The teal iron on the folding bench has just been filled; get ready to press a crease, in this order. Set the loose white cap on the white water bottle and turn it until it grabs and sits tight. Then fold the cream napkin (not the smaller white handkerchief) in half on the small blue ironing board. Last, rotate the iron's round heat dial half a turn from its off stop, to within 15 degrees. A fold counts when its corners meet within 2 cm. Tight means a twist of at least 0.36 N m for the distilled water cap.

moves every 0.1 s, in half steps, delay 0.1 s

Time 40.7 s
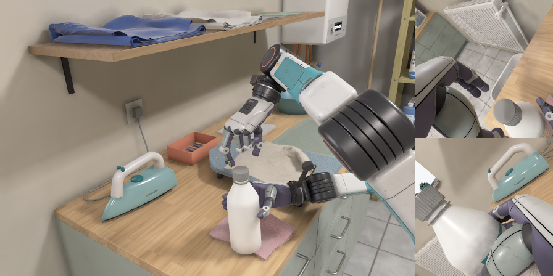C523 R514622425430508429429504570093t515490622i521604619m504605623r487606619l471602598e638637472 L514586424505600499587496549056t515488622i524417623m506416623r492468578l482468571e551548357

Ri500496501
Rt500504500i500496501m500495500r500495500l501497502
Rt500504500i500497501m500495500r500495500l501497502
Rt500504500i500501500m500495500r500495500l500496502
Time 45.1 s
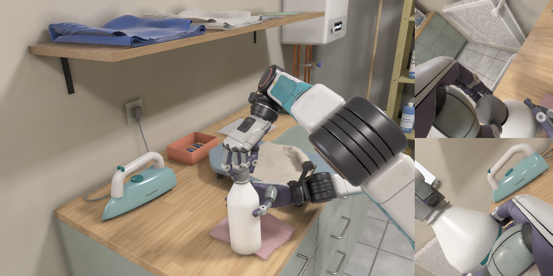C523 R514622425430508429429504570071t515504623i520592622m504589623r487589619l472587605e638637472 L513598425504600498587498549035t515481622i524431624m506431623r492468578l482468571e548550357

Lt502482496i499512498m500505498r500501497l501500497
L502498501t502475493i499515497m500509496r500501496l502501496
Lr500501496
Li498515497m500509497r500501496l502500496
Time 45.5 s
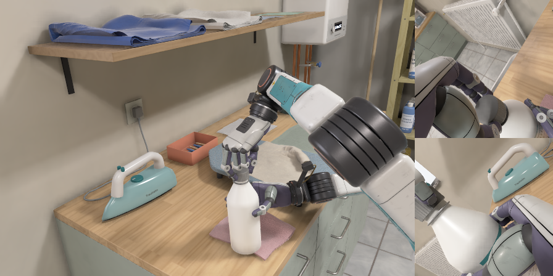C523 R514622425430508429429504570071t515504623i520592622m504589623r487589619l472587605e638637472 L512598425504600498587498549032t515479622i524432623m506433622r492469576l482468568e548550357

Rt500544489i500482502m501486499r501492500l500498501 Lr500501496l502500496
Lt503477494r500501496l501501496
Lm500510497r500501496l501501496
L502500501500504500500
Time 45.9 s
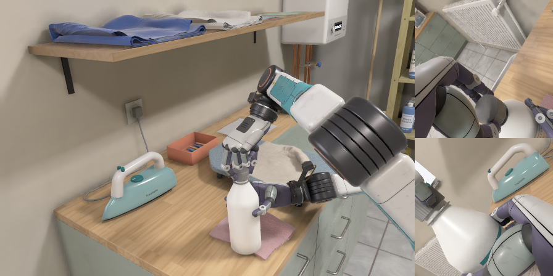C523 R514622425430508429429504570071t515504623i521593622m504589623r487589619l472587605e638637472 L512598425504600498587498549031t514479622i525433623m506432622r492470572l483469563e548550357

L502500501500512500500t504477493r500501496l501500497
L500502500501526498500
L500504500502546499500r500501496
L501504498502568499500t505476493i497515496m499510496r500500496l500499499
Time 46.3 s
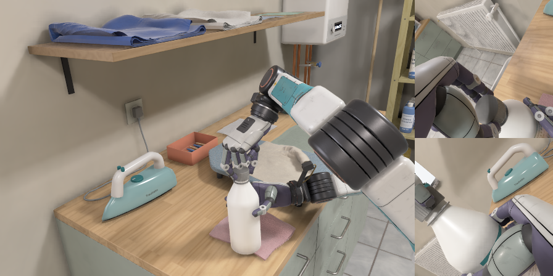C523 R514622426430507429429504570071t515504623i521593622m504589623r487589619l472587605e638637472 L512598425504600497592498540031t514479622i525433623m507433623r492471568l484470559e547551355

R501498496 L501502498503588497500t505473491i497517495m499512495l500499499
L500502500503600497500t506470490i496518495m499513495l500499499
L499502504505604497500t505469489i497519495m500513495r500500497
L501502502505604497500i497519495
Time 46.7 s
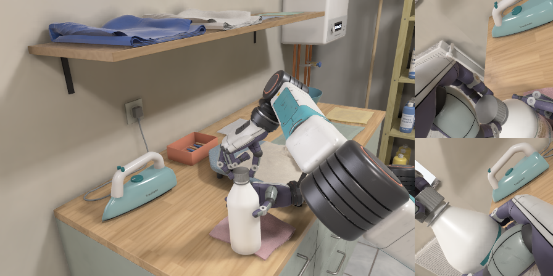C523 R514622425430507429429504570071t514504623i521593622m504589623r487589619l472587605e638637472 L512598425504600497598496479031t515479622i524433623m506433622r492471565l483469557e540562339

L501502502503604497500
L502502501503602497500
L500502500505602497500
Ri500482502 L501502498505602497500
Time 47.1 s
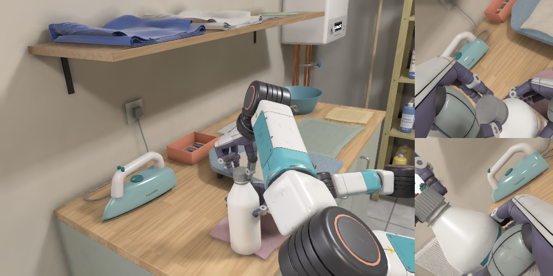C523 R514622425430507429429504570071t514504623i521593622m504589623r487589619l472587605e638637472 L512598426503600497554496416031t515479622i525433623m506433622r492472564l483469556e532579330

L501502498503602497500
L502502501503604497500e485502543
L502502501503604497500
L502500501503602497500
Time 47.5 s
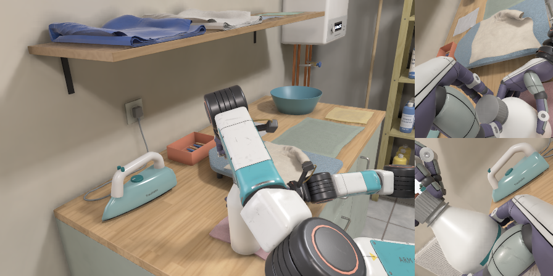C523 R514622425430508429429504570071t514504623i521593622m504589623r487589619l472587605e638637472 L513598426503600498479498402031t516479622i525433623m506434622r492472564l483469556e528583335

L502500499503602497500
L502500501501580498500
L502500501500538500500
L501500498500510500500
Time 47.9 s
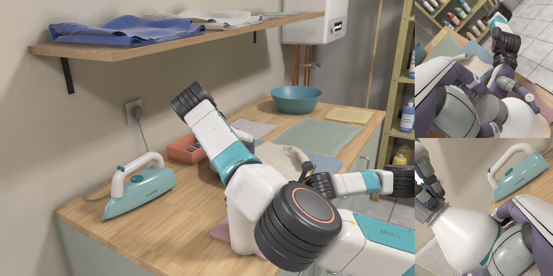C523 R514622425430508429429505570071t515504623i521593622m504589623r487589619l472587605e638637472 L513598426504600498420502440031t516479622i525433623m506434622r492472564l483469556e527579350

R501498498
L500500500
R502498501
Lt501483496i498510498m500506498r500500499
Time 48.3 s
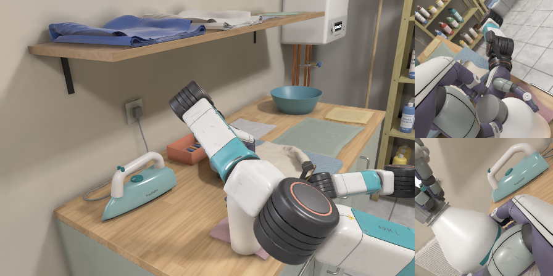C523 R514622425430508429429504570071t515504623i521593622m504589623r487589619l472587605e638637472 L513598426504600498417502444031t516479622i525433623m506434622r492472564l483469556e527579352

Lt501500500i500501500m500501500r500501500
Lt500501500i500499500m500499500r499500500
Lr500500499
Lt500500499i500499500m500499500r500499500
